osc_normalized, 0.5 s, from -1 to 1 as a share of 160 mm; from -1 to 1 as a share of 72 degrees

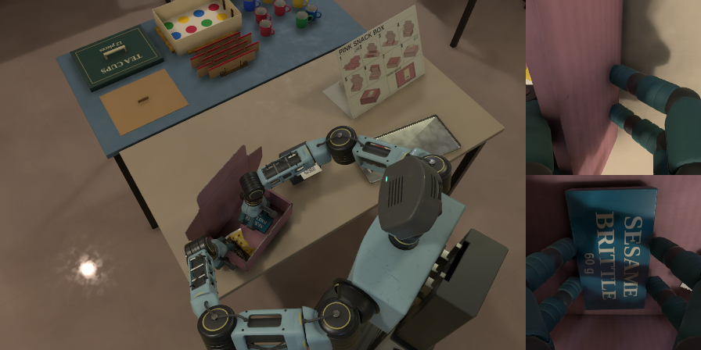R 512 -16 786, 0 0 -100, -4 100 0, 54, tips 19 -35 131, 19 35 131, -19 36 131, -19 -35 131. L 515 159 787, 1 -36 -93, -1 93 -36, 4, tips 18 4 128, 19 -17 129, -19 -17 129, -19 3 127. Base. Camera 43 522 2224, 33 -41 -85, -81 -59 -2

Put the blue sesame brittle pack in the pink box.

[0.000, 0.000, 0.000, 0.000, 0.000, 0.000, -0.14, 0.000, -0.072, 0.005, 0.000, 0.100, 0.007, 0.000, 0.103, 0.007, 0.000, -0.097, 0.007, 0.000, 0.000, 0.000, 0.000, 0.000, 0.000, 1.00, 0.000, 0.000, 0.000, 0.000, 0.000, 0.000, 0.000, 0.000, 0.000, 0.000, 0.000, 0.000, 0.000, 0.000, 0.000]
